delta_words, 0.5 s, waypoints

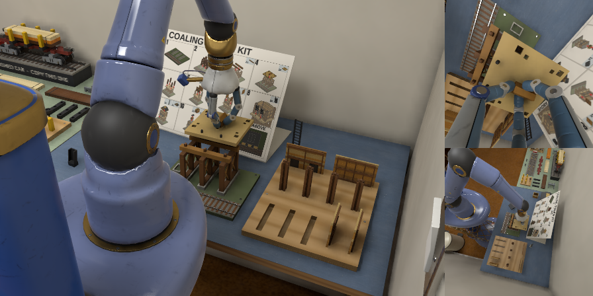R 1 591 1006, 0 100 1, 41 -1 91, 15, tips 0 -16 146, 14 7 147, -14 8 147. Base. Camera 733, 1 56 83, 100 -1 0

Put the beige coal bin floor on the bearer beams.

R left 18 down 3 near 39 cw 1 close 15t500507497i487496494m513495494 B500500500
